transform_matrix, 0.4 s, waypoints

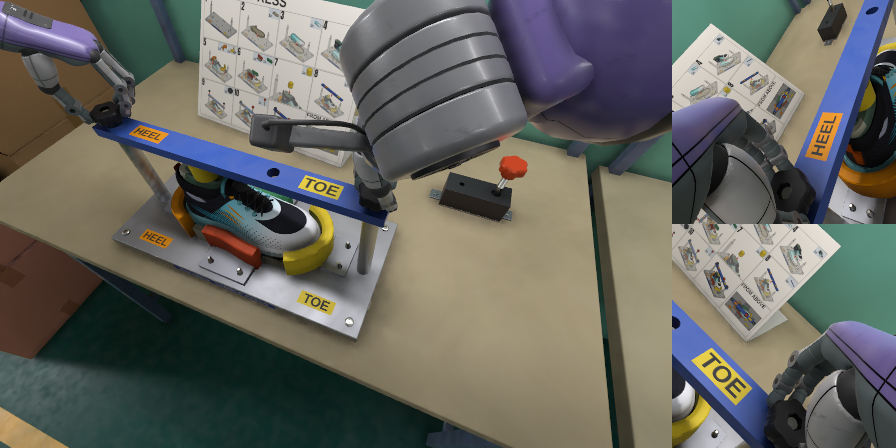R 408 -35 215, 1 2 -100, 99 -12 1, 20, tips -12 31 118, 25 61 124, 5 72 125, -13 65 122. L 564 343 217, 0 0 -100, -42 91 0, 32, tips 16 -23 124, 21 -72 125, 4 -70 125, -12 -65 122. Base. Head 0 54. Camera 164 3 490, 58 0 -81, 0 -100 0
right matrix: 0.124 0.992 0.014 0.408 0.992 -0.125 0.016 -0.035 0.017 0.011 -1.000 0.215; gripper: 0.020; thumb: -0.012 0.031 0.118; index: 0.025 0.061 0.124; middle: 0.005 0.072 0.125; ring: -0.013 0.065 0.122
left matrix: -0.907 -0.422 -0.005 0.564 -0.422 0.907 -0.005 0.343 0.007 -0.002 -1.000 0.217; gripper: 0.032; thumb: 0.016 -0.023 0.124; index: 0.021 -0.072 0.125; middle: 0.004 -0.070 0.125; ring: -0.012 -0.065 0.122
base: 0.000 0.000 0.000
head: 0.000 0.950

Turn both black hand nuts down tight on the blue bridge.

right matrix: 0.176 0.984 0.002 0.406 0.984 -0.176 -0.007 -0.045 -0.006 0.003 -1.000 0.217; gripper: 0.023; thumb: -0.012 0.029 0.118; index: 0.025 0.062 0.124; middle: 0.005 0.073 0.125; ring: -0.013 0.066 0.122
left matrix: -0.907 -0.421 -0.006 0.563 -0.421 0.907 -0.004 0.340 0.007 -0.001 -1.000 0.218; gripper: 0.033; thumb: 0.015 -0.022 0.124; index: 0.021 -0.073 0.125; middle: 0.004 -0.072 0.125; ring: -0.012 -0.066 0.122
